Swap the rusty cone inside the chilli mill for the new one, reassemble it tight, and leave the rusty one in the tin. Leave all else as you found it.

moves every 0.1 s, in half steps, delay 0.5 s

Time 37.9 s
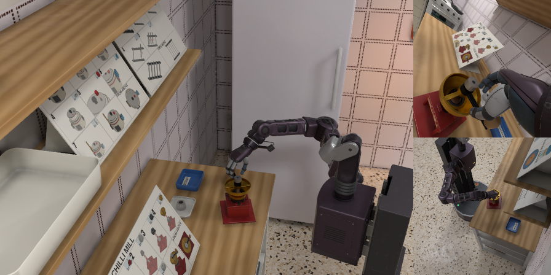C532 R521774623483598488418479447042t513513604i520569605m505565605r492534555l482533550e611744652

R495494493514500478500
R497496496
hold
hold
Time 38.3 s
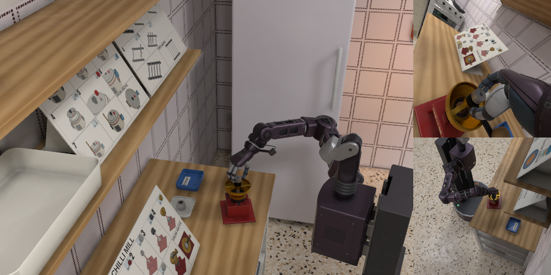C532 R523774616486599491417484446041t512513604i520566605m505566605r492534555l482533550e609742652

hold
Rt500505500i500495500m500496500
hold
Rm500496500
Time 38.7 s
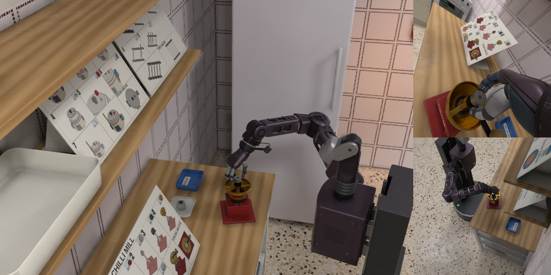C532 R522773615500600500416500445041t512513604i520566605m505566605r492534555l482533550e602738651

Rt500504500i500496500m500496500
Rt500503500i500496500m500496500
Rt500503500i500496500m500496500
Rt500503500i500496500m500496500
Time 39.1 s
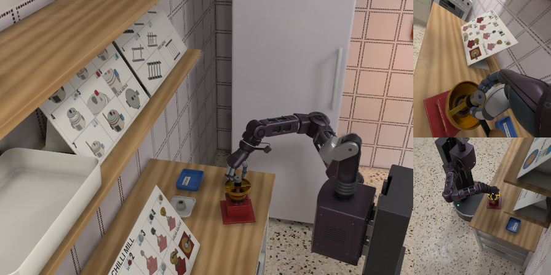C532 R522773615500600500416500445037t513514604i520564605m505564605r492534555l482533550e602738651

Rt500504500i500496500m500496500
Rt500499500i500501500m500496500
Ri500501500m500498500
Rt500505499i499497499
Rt501511498i499494499m500497499r500500498l500500498
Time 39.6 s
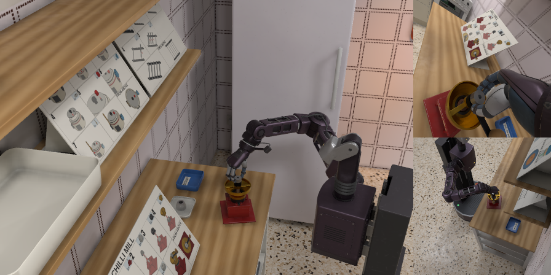C532 R522773615500600500416500445026t513519604i520558605m505558605r492534555l482533550e602738651

R502498497500498500500t501508499i499495499
R500498496500480500500t501508498m500496498r500500497l501500498e494498499
R499498497500460500500t501508498i500495499l501500498
R499498497500448500500r500500498
R500496496500448500500t501509498i499494499r500500498l500500498
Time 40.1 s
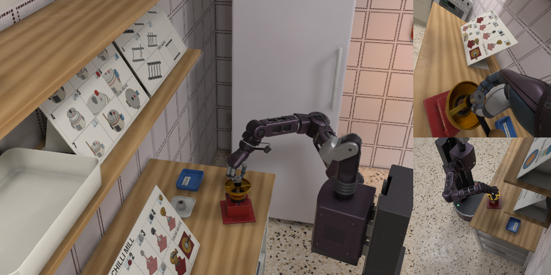C532 R522773615500600500416500445024t513519604i520557605m505555605r492534555l482533550e602738651

R502494497500464500500t501511497m500495498r500500498l500500498
R502490497t501512497i499493498r500500498
R501488498r500500498l500500498
R501488498r500500498
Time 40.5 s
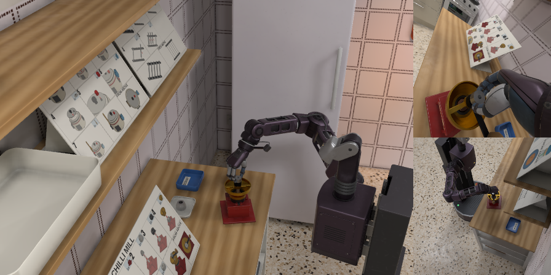C532 R522773615500600500424500435022t513521604i520556605m505555605r492534553l483533548e601738650

Rl500501499
hold
Rr499501499l500501499
hold
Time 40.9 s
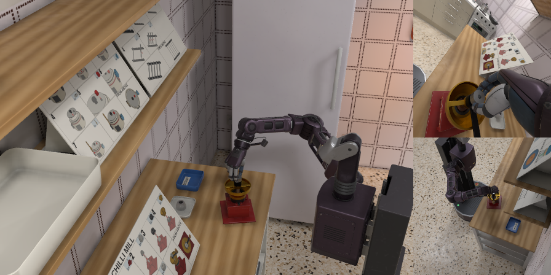C532 R522772615500600499443500418021t513522604i520556606m506555605r492534550l483533545e596740650

hold
R499476493
R500460484
R500474454501502498500r500501499l500501499e492478493
R499506424501506498500e488484493
R496532409499508497500e481494494
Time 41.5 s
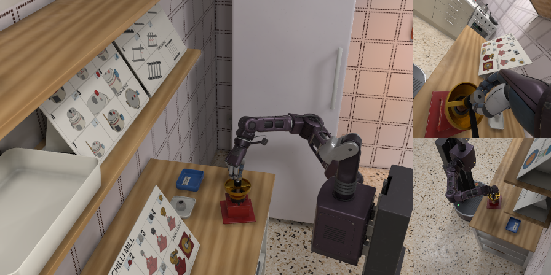C532 R522771615500600500442500418021t513522604i520556605m506555605r492534548l482534543e596739650

R497546407498508499500e474500493
R498558409498508499500
R497564414498508499500
R498572421498508499500
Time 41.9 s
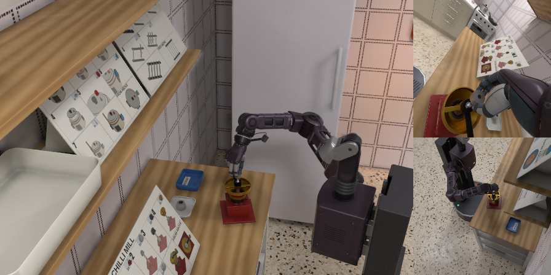C532 R522766612500600500442500419021t513522604i520556605m506555605r491535548l482534543e595736649

R499580428498506499500
R499588440498506499500
R500592447e461528488
R500590454499504502500e464528487
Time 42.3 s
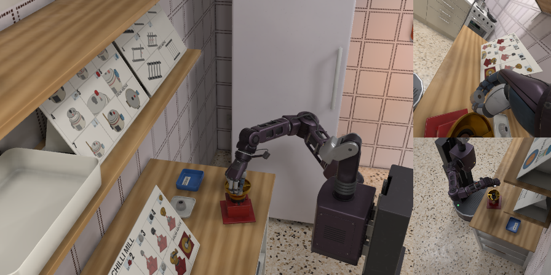C532 R521773596501600500438501421021t513522604i520556605m506555605r492535547l482535542e590736647

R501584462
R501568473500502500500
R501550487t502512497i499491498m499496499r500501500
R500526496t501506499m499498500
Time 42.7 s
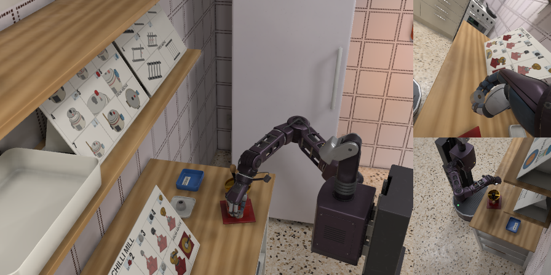C532 R520790580503600499434501425021t513522604i520556605m506555605r492535547l482535542e581739645

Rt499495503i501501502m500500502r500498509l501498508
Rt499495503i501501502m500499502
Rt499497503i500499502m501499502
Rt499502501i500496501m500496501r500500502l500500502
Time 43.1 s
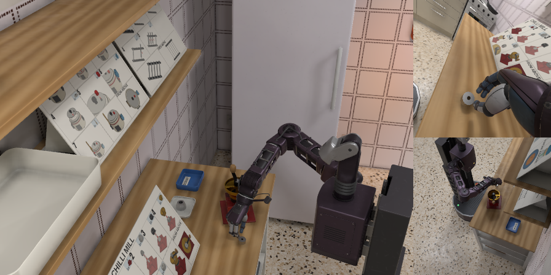C532 R520807573503600498433500426009t513530602i520551604m505551603r492535547l482535542e574746642

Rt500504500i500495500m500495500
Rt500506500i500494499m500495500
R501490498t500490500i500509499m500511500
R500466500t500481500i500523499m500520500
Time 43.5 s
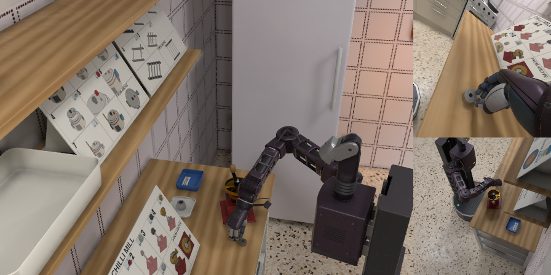C532 R520810573503600498432500426007t513530604i520549605m505550605r492534553l482533548e574748642

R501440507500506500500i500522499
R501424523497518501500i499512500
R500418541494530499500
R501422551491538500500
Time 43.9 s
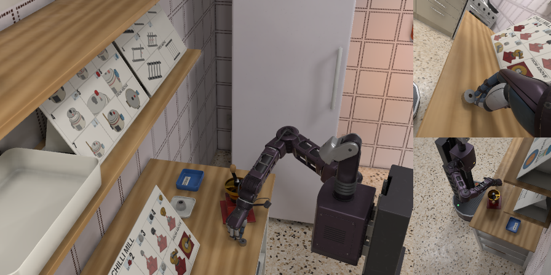C532 R520810573503600498432500426000t513533604i520545606m505545605r492534556l482533550e574748642

R501428556491540500500i500499500e562466521
R501432556493540501500e559470517
R500438557494540499500e553472511
R501448556494540499500
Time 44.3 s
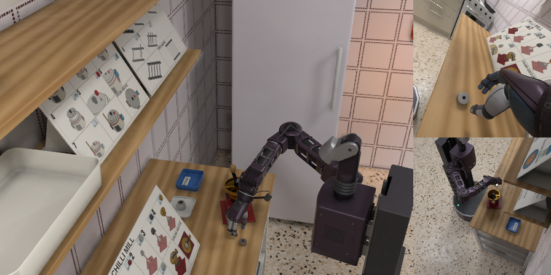C532 R520800575502600497429500430037t513515605i520566605m505564605r492534555l482533550e577743643

R500456557492540498500
R500462557491540500500
R501468556493540501500
R501474556493540501500
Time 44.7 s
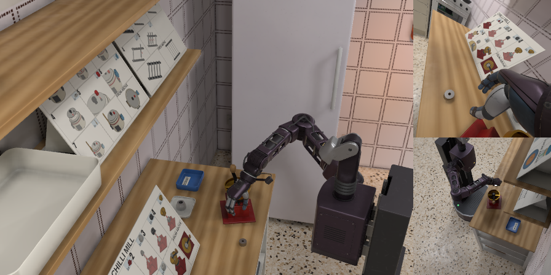C532 R520785586501600491413496451039t513514604i520565605m505565605r492534555l482533550e589736647

R501478556494540499500
R501480556494540499500
R501480556493540501500
R501480556493540501500
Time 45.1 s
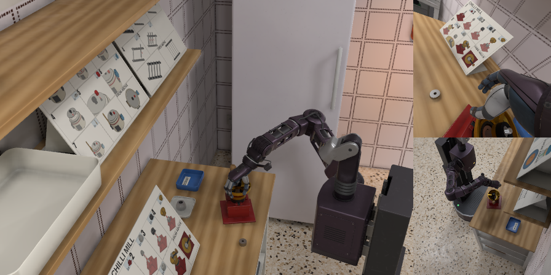C532 R520776597498599485403495477038t513514604i520565605m505565605r492534555l482533550e598734649

R501478556492542498500e522494501
R499478555492540498500e519490499
R499478555493540501500
R501480556493540501500
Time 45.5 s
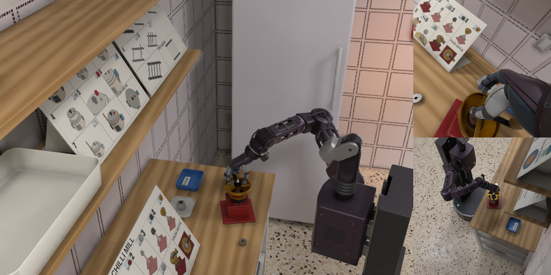C532 R521771609494598481400495505038t513514604i520565605m505565605r492534555l482533550e605734650

R501480556493542501500
R502480554494540499500
R501488544494534499500
R501508528496522500500
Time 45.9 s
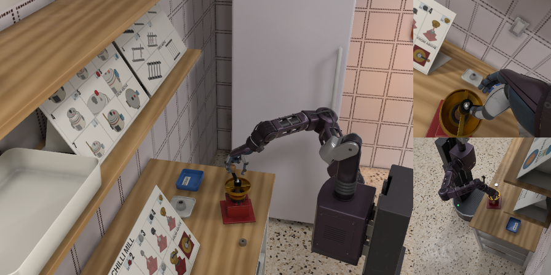C532 R521767620488597478406496533038t513514604i520565605m505565605r492534555l482533550e609733650

R501520514498512499500
hold
R500504500
hold
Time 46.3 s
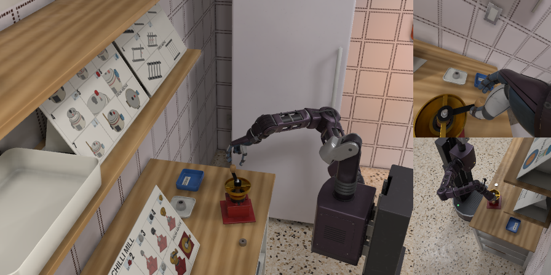C532 R521763632482595476418499558038t513514604i520565605m505565605r492534555l482533550e612732650

hold
R495506497500494500500
R490516497502488501500
R490532497500486500500
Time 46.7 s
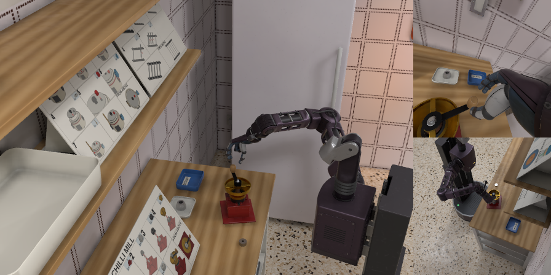C532 R521765636480595476425501566038t513514604i520565605m505565605r492534555l482533550e612733650

R492544498500488500500
R495546497e503512504
R497536496
R499520497
hold
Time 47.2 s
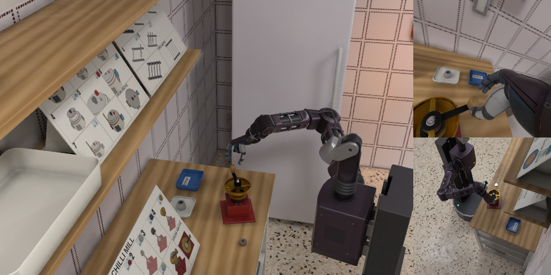C532 R520767636481595476423500564038t513514604i520565605m505565605r492534555l482533550e612734651

R501500498
hold
hold
Rt500505500i500495500m500495500
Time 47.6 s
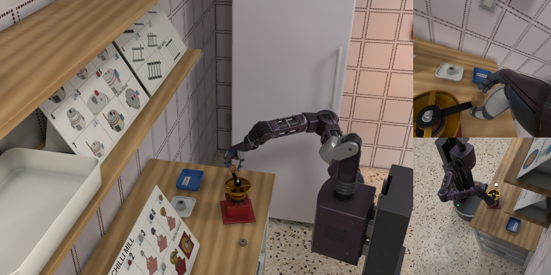C532 R519775636482595475420500559038t513514604i520565605m505565605r492534555l482533550e611736651

hold
Rt500505500i500495500m500495500
Rt500504500i500495500m500495500
Rt500504500i500495500m500495500
Rt500504500i500495500m500495500
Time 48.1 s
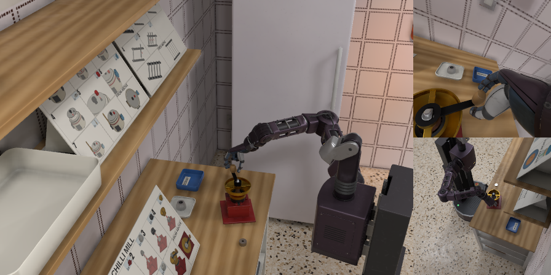C532 R519776636482595475420500559038t513514604i520565605m505565605r492534555l482533550e611737651

Rt500504500i500495500m500495500
Rt499500500i500495500m500495500
Rt500501500i500499500m500499500
Rt500508498i500497499m500497498r500500499
